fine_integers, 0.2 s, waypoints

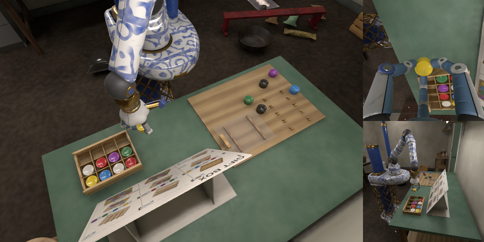R 355 -188 869, -9 9 -99, 71 -69 -13, 32, tips 0 -24 145, 22 12 145, -20 12 145. Base. Camera 754 -242 1511, -46 25 -85, 47 88 0
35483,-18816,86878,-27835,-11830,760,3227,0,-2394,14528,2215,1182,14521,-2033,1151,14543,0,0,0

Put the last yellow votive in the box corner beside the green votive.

35171,-23657,86624,-28011,-11253,892,1764,0,-790,13824,103,6,13424,49,-44,13446,1,-8,0
